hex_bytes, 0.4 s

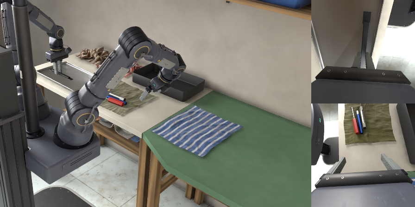R 31 799 1524, -42 84 35, 64 0 77, 110. L -465 864 1845, 0 100 1, -63 1 -78, 13. Base. Camera 919, 3 49 87, 100 -7 0

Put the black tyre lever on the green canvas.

800800800800800800000BEA7547478047FB79EFFF800800800
